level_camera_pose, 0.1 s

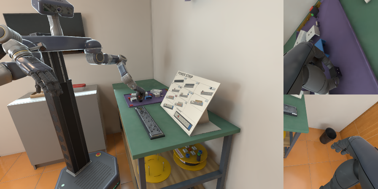R -377 141 520, 0 100 0, 94 0 -35, 96, tips 15 -12 123, 21 106 124, 4 106 125, -13 107 122, -28 104 102. L -38 428 1107, -9 98 19, -90 0 -43, 9, tips 15 -29 124, 15 -63 125, 6 -43 72, -10 -40 64, -21 -39 57. Base. Camera 454, -2 33 95, 100 6 0
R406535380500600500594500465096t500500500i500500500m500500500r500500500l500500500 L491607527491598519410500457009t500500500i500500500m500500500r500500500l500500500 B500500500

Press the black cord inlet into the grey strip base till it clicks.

L491605527491598519410500457000t502479493i503519493m500500498r500500498l501500498
